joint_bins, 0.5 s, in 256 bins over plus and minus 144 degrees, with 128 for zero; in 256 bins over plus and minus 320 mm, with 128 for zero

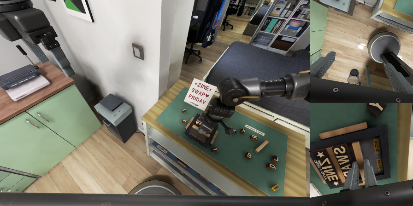R joints 90 39 -114 120 -65 -14 115, 433 -244 43, 5 6 -100, -80 60 0, 12. L joints 156 33 -125 115 -75 50 131, 409 271 449, 0 0 -100, -52 -86 0, 110. Torso joints 686. Camera 127 1 632, 64 1 -77, 1 -100 0

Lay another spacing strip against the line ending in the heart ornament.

128 125 127 126 126 130 129 1 128 128 128 128 128 128 128 255 128
